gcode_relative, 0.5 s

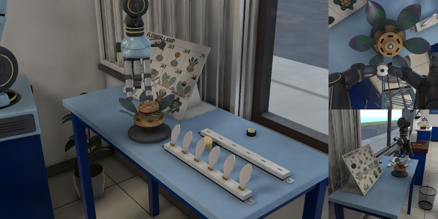R 519 27 184, -2 0 -100, -27 -96 1, 20, tips 0 -24 157, 30 109 170, 0 19 159, -30 102 174. Base. Camera 133 -1178 640, 34 85 -40, 92 -38 -3

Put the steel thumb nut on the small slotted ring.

G91 G1 X23.9 Y-24.6 Z-24.5 A0.0 B0.0 C0.0 S5.1
